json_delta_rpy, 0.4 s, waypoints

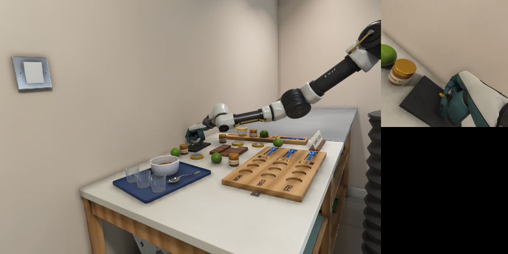R 471 -744 9, 14 -24 -96, 56 -78 27, 0, tips 18 35 106, 19 55 108, 7 43 72, -10 41 64, -21 39 57. Base. Camera 904 312 316, -37 -91 -18, -92 39 -7

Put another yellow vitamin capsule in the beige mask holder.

{"arm": {"position": {"x": -9.2, "y": 26.7, "z": 17.7}, "rotation": {"roll": -0.1, "pitch": 0.0, "yaw": 0.0}, "thumb": {"thumb_x": 0.1, "thumb_y": 2.0, "thumb_z": -1.0}, "index": {"index_x": 0.5, "index_y": -3.9, "index_z": -1.8}, "middle": {"middle_x": 0.1, "middle_y": 0.1, "middle_z": -4.8}, "ring": {"ring_x": 0.1, "ring_y": -0.1, "ring_z": -4.5}, "little": {"little_x": 0.4, "little_y": 0.3, "little_z": -3.4}}, "base": {"forward": -0.2, "left": 0.1, "turn_left": -0.1}}
